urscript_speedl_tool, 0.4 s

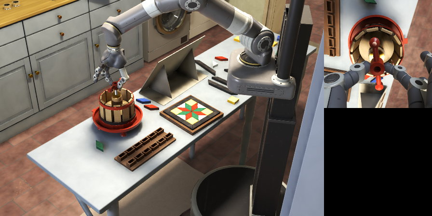R -210 1126 1771, -2 100 2, -82 -3 58, 24, tips 0 -27 175, 30 94 176, 0 21 178, -30 103 173. Base. Camera 2147, 0 58 81, 100 -1 0

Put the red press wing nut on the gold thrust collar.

speedl(in_tool([0.001, 0.000, 0.019, 0.00, 0.00, 0.00]), a=5)
rq_move(239)
set_thumb([0.000, 0.003, 0.000])
set_index([0.000, 0.000, 0.000])
set_middle([0.000, 0.002, 0.002])
set_ring([0.000, 0.000, 0.000])
set_base([0.000, 0.000, 0.000])
